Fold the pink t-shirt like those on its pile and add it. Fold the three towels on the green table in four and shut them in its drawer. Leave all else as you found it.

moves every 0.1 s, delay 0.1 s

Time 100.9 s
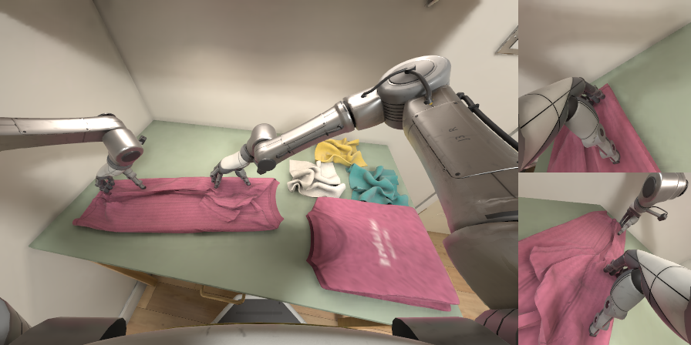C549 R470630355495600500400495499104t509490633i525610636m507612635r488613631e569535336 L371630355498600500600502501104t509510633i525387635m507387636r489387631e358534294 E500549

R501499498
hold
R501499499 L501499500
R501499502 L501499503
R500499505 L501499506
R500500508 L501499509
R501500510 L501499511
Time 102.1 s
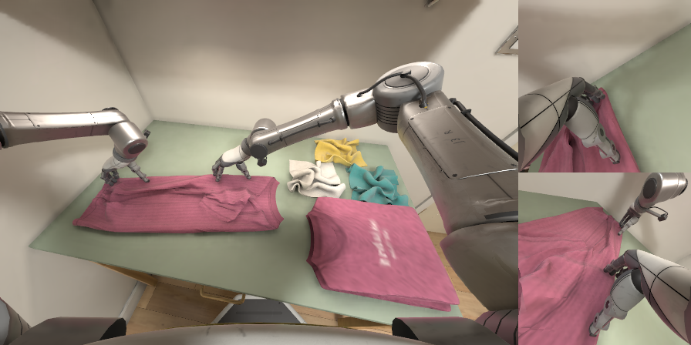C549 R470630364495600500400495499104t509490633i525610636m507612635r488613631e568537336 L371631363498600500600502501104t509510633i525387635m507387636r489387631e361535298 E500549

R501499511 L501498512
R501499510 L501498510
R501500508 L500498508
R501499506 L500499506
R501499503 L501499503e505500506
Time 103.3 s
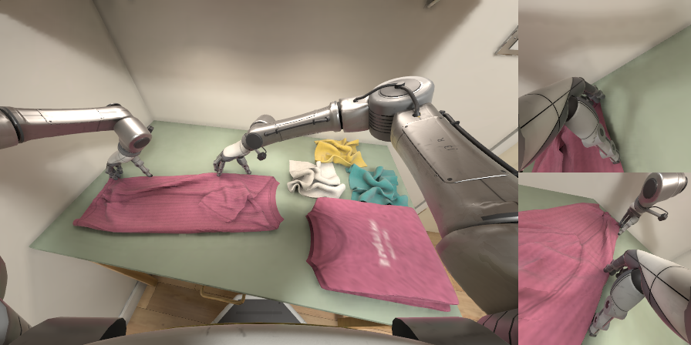C549 R470631370495600500400495499104t509490633i525610636m507612635r488613631e567543336 L371631370498600500600502501104t509510633i525387635m507387636r489387631e364537303 E500549

R501499506t501507501i500496500m500493500r500492500 L501495500
R501499508t502510501i500493500m500490500r500490500 L501493501
R501498507t502511500i500495499m500489500r500489500 L501491500
R502492505t502509500i500497498m500489500r500489500 L501489498
R503487501t501509500i500496499m500489500r500489500 L501487496
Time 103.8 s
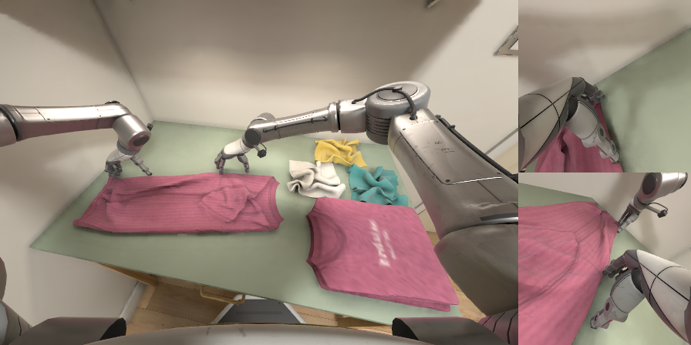C549 R470631374495600500400495499085t510500634i524601637m507602635r489603631e567545336 L371629370498600500600502501104t509510633i525387635m507387636r489387631e364536302 E500549

R505483499t502509500i500494499m500489500r500489500e503491500 L501487495
R506484498t502510500i500491500m500495500r500495500e504489500 L501490494
R508490497500500499500t500503500i500490500m500495500r500495500 L500494494500499500500
R509496496t500503500i500495500 L501497493500498500500
R511500493t500502500i500496500 L501499492500498500500
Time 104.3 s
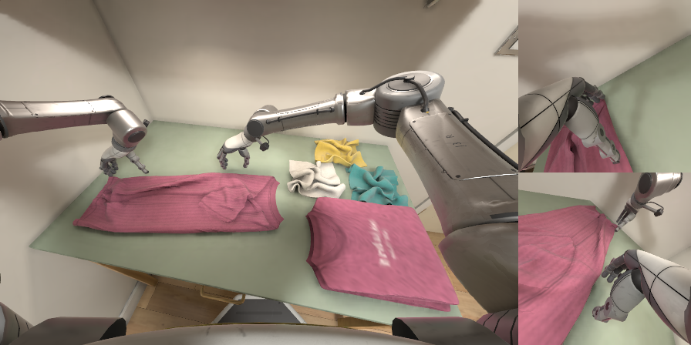C549 R473624374496600500400496499060t512513634i524589636m506589635r489589631e570539336 L371624368498600500600502502104t509510633i525387635m507387636r489387631e362533300 E500549

R513499491500500499500t500507500i500497500m500498500 L501499490500497500500
R514499489t500499500i500499500m500499500 L501498489500497500500
R514499487500500499500t500502500i500498500m500499500 L501498489500497500500
R515499487t500498500i501500500m500501500 L500499489
R515499486500500499500 L500499490500498500500
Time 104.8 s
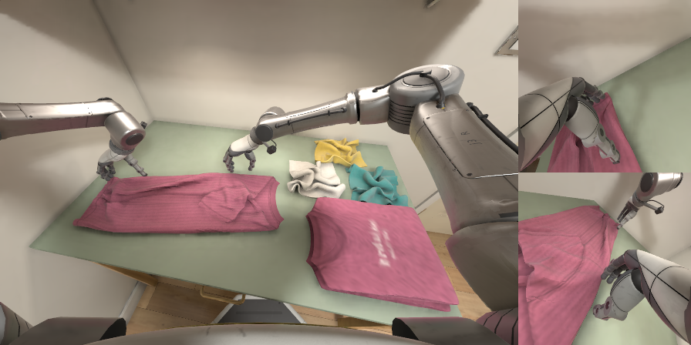C549 R479625370497600500400497499055t513515634i524587636m506586635r489587631e575537335 L371624364498600500600502506104t509510633i525387635m507387636r489387631e361532298 E500549

R514499486500500498500 L501499490500497500500
R512499487 L501499490500497500500
R510501487e506496498 L500500491500497500500
R509502488m500499500e503496499 L500502492500497500500
R507506489 L500507494499497500500
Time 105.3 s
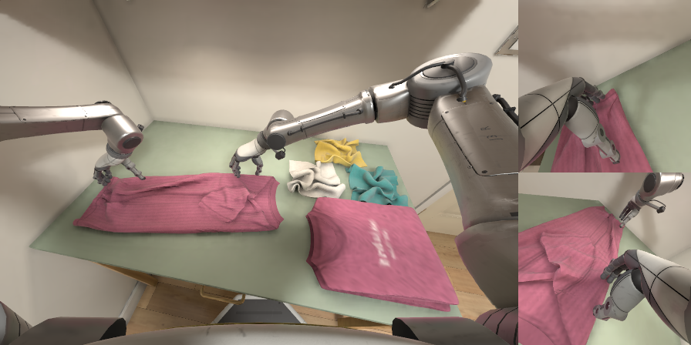C549 R485625363499600500400499499055t513515634i525587636m506587635r489587631e581531333 L370624359498600500599502511104t509510633i525387635m507387636r489387631e359532296 E500549

R506511490 L500512494
R504513493 L501513496500498500500
R502511497 L501511498
R500508498500500499500 L501507499
R500506498 L500505499
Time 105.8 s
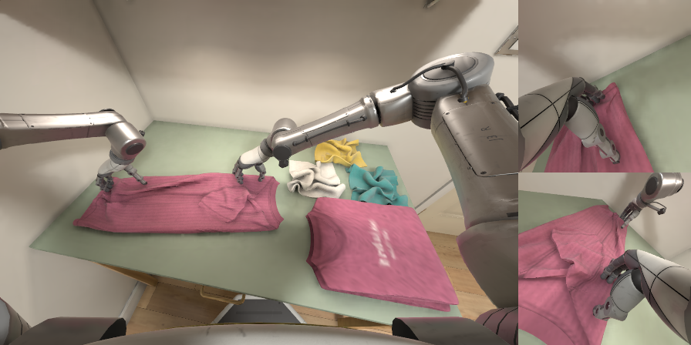C549 R487630360499600500400499500055t513515634i525587636m506586635r489587631e582533333 L370630357499600500599501515104t509510633i525387635m507387636r489387631e360535297 E500549

R501502499500500500500
L501500499
Rm500501500
hold
hold
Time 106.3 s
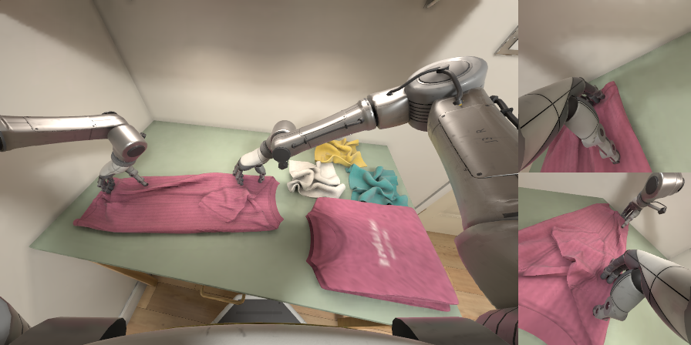C549 R487631360500600500400500499055t513515634i525587636m506587635r489587631e581534333 L370632357498600500599502515104t509510633i525387635m507387636r489387631e360536297 E500549

R500500500 L501499502500501500500m499500499
R500500503 L501499505
R501500506 L501499508500502500500
R501499507 L501498510
R501499508 L501498512501502500500
R501499510 L501499512501503500500m501500501
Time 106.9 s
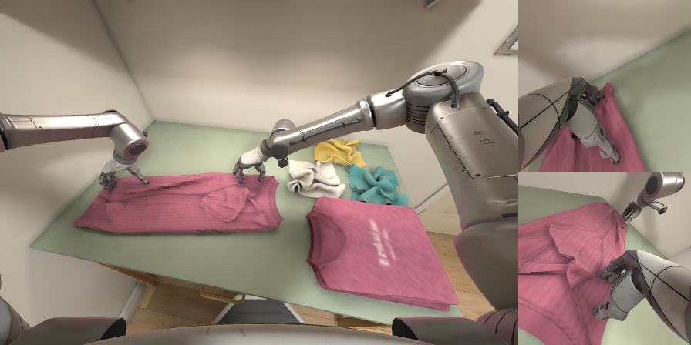C549 R487632363500600500400500499055t513515634i525587636m506587635r489587631e581536334 L370632361499600500599502512104t509510633i525387635m506387635r489387631e362537300 E500549

R501499510 L501499513500503501500
R500499510 L501498513500503501500
R500499509 L501499512
R500499508 L501499510501502500500
R501499505i499500500 L501499507501502500500
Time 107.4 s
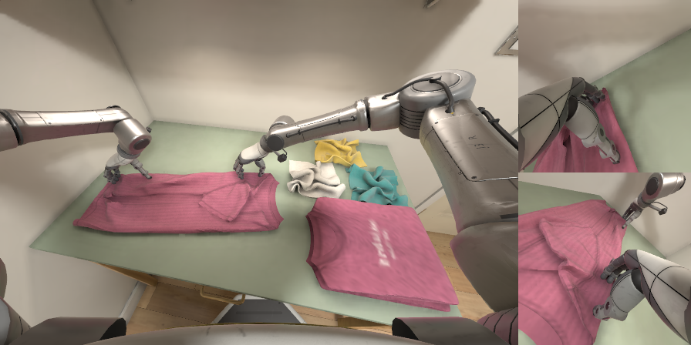C549 R487631369500600500400500499055t513515634i525587636m506587635r489587631e580540334 L370632368498600500600502508104t509510633i525387635m507387636r489387631e364538303 E500549

R501499504 L501498504
L501498502500501500500
hold
hold
hold
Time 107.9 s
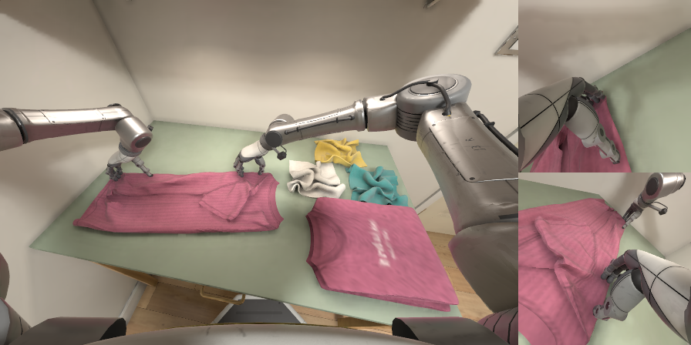C549 R487632371500600500400500499055t513515634i525587636m506587635r489587631e580541334 L370632370498600500600502506104t509510633i525387635m507387636r489387631e365538303 E500549

R501499502e496502501 L501499503
R501499506e495503502 L501499507500502500500
R501499509 L502499510500504500500
R501499508 L501497510500504500500
R500493506 L501492507
R500487503500501500500 L501486503501501500500
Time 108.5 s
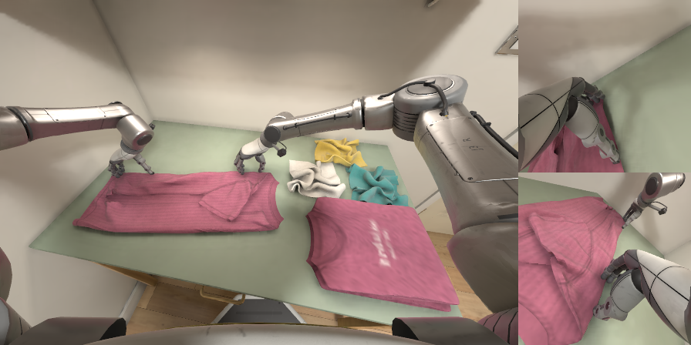C549 R487631374500600500400500499055t513515634i524587636m506587635r489587631e579541334 L371631374499600499600502502104t509510633i525387635m507387636r489387631e366538305 E500549

R500483502500504500500 L502484500
R499483502500507500500 L504485499
R498484503501508500500 L508487498
R496485504501508500500 L511487498
R495485505500509500500e491483501 L514488497
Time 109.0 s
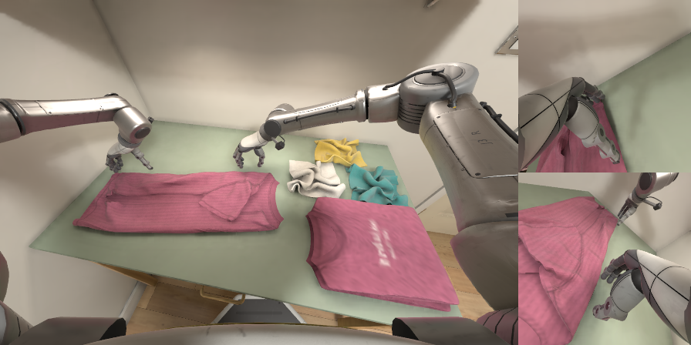C549 R486624376500600500400500508055t513515634i524587636m506587635r489587631e579535334 L372625375499600500600501501104t509510633i525387635m507387636r489387631e366535304 E500549

R493486505500509500500e489484501 L515489496
R493487505500507500500e488486501 L516491495
R494489504500506500500e490491501 L516493495
R495491504501505501500e492494501 L514495496
R496495502501504500500 L510496496
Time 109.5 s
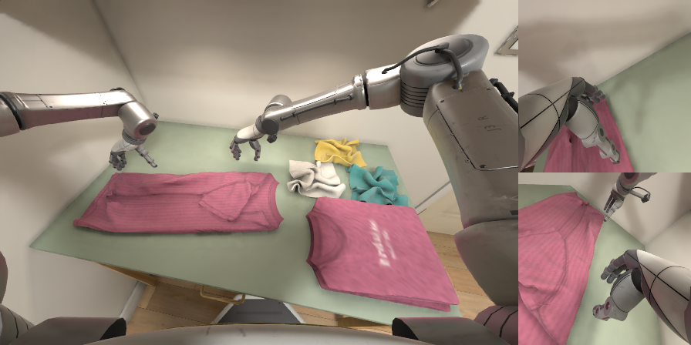C549 R483617380500600500403500523055t513515634i524587636m506587635r489587631e573525334 L380620373499600501600501501104t509510633i525387635m507387636r489387631e367533305 E500549

L506497497
R500498499
hold
hold
R494499497500501501500t500502500i500498500m500498500r500498500 L501497491500503500500t501497501i500505501m500502500r500502500
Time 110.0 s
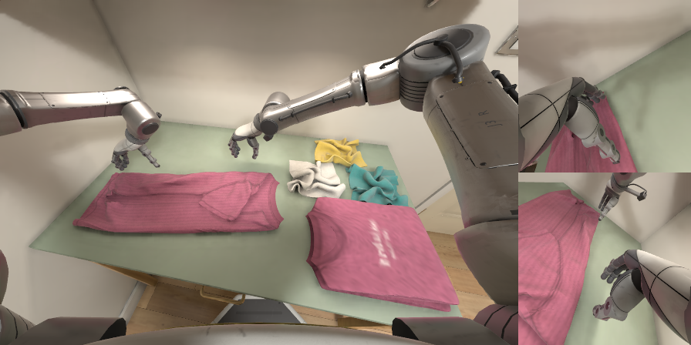C549 R482616381500600500403500525055t513515634i524587636m506587635r489587631e572524334 L382620372499600500600501501104t509510633i525387635m507387636r489387631e367532306 E500549

R486498496500502501500t501505500i500495500m500495500r500495500 L501495482500506500500t501493501i500508501m500505500r500505500
R477497494500504500500t500502500i500499500m500499500 L501492473500509500500t502490501i500511501m500508500r500508500
R471496493500505500500t501510498i500495499m500497499 L502491466500512499500t502489500i500510500m500510500r500510500e484485477
R466496492501505500500t500501500i500498500m500498500 L503490461499514499500t502491500i500510500m500511500r500511500
R464497492501506500500t500506499i500496499e463494501 L503491458499515499500t501491500i500510500m500511500r500511500
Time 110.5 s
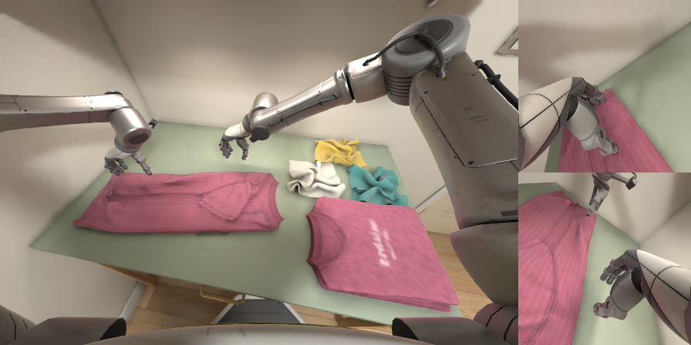C549 R469615378500600500405500532043t514523633i524581635m506583635r489582631e560520335 L383617358499600501598501483080t511497634i525402636m507399636r489399631e359526294 E500549

R463498492500506500500t501513498i500492499m500495499e464500501 L503493456499515500500t502491500i500511500m500511500r500511500
R462499492500506501500t500498500i500501500m500499500e469507501 L503494456499515499500t502490500i500511500m500511500r500511500
R461499492501507501500m500501500 L504495456499515499500t502491500i500509500m500511500r500511500
R462499492501507500500m500502501 L504496457500515500500t501492500i500504500m500505500r500505500
R464499493501507500500 L503497461500514500500t500498500i500503500m500505500r500505500
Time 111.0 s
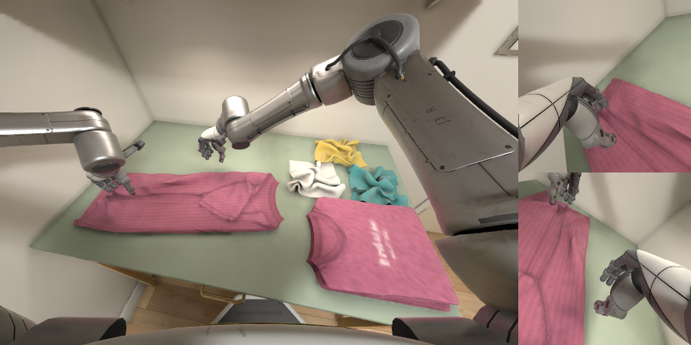C549 R449615375501600499410501543044t514521634i524581635m506581635r489582631e544522335 L384614336500600501590501456051t513483634i525417636m507415636r489415631e350521275 E500549

R468499493501506501500 L502498466499512500500t500497500
R476499495501504501500 L502498473499509500500i500503499
R484499496500503501500 L502498482499506500500t501489498i500507499m500504499
R493499498 L502499490t500499500i501500500m500501500
Li500498500
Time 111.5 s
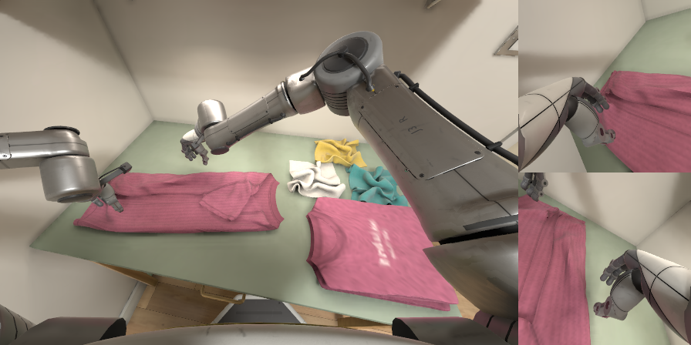C548 R437615373500600499413501549045t514520634i524582635m506582635r489582631e536526335 L385614324500600500582500443040t514477634i525422635m507419635r489418631e348519265 E500549

L501499499500500500500
Li500498500
L501499499
R502499499 L502499500
R504499500e498500500 L503499501 B500500502
R507499501500501500500e501499500 L505499503500501500500 B500501504
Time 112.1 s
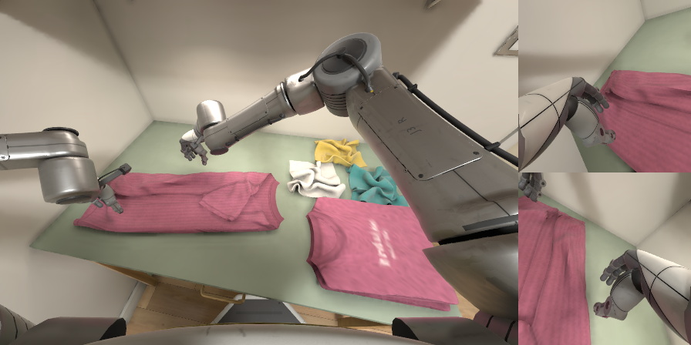C548 R437615373500600500413500549045t514520634i524582635m506582635r489582631e536527335 L385614324500600500582500443045t514480634i525418635m507419636r489418631e347519264 E500549

R508499501e503499500 L506499504 B499501506
R510500502501502500500e505500501 L507499506500502500500 B499501507
R512499503e506499501 L509498507 B499502508
R515499504500502500500e509502502 L511498508501502500500 B498502509
R516500505500502500500e510502502 L512499509500502500500 B498502511
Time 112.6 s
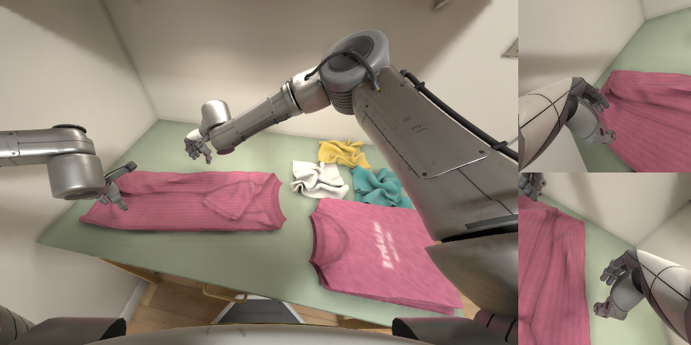C548 R442615375500600500414500552045t514520634i524582635m506582635r489582631e540526336 L389614328500600500581500441045t514480634i525418635m507419636r489418631e348520269 E500549

R517499504500503500500 L513499510500503500500 B498502513
R519499505500503500500 L515499511500503500500 B498503514
R521499506500503500500 L515499512500503500500 B498503516
R523499507500503500500 L517499513501503500500 B498503517
R524499506500503500500 L519499514501504500500 B497503518
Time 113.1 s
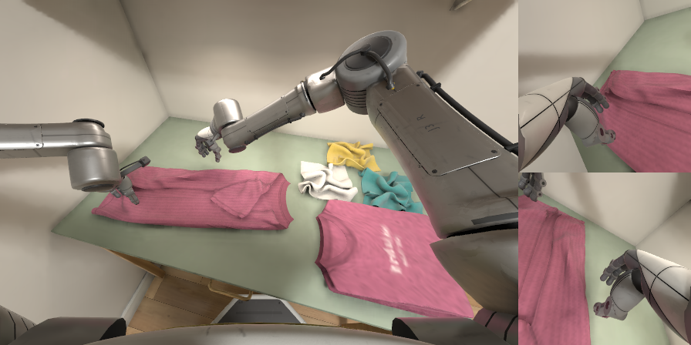C549 R450615378500600500417500556045t514520634i524582635m506582635r489582631e547526336 L395614333500600500578500438045t514480634i525418635m507419636r489418631e351521276 E500549

R526499507500504500500 L520499515500504500500 B497504518
R527499507500504500500 L521498515500504500500 B497504520
R528500507499504500500e518497499 L522499516500504500500e513502525 B497504521
R530499507500504500500e519496498 L523499516500504500500e514502525 B497504522
R531498506500505500500 L525499516501505500500e514503524 B497504522
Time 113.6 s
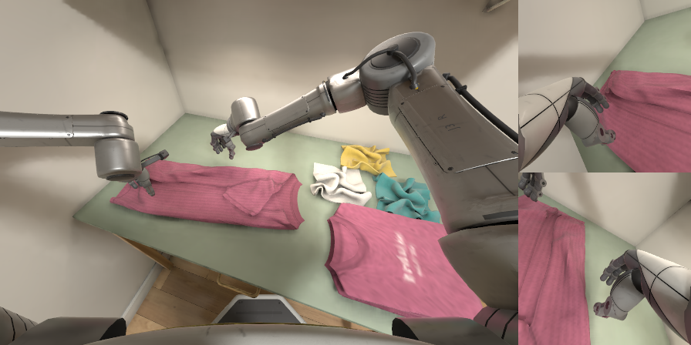C549 R463615383500600500421500561045t514520634i524582635m506582635r489582631e558526336 L405614341500600500573500432045t514480634i525418635m507419636r489418631e356523288 E500549

R532499506500505500500 L526499516501505500500e515504524 B496504523
R533499505500505500500 L527498516500505500500 B496504524
R534500505500505500500 L528498516500505500500 B496505525
R534500505500505500500 L528499516501505500500 B496505525
R535500505499505499500 L529500515501505500500 B496505525
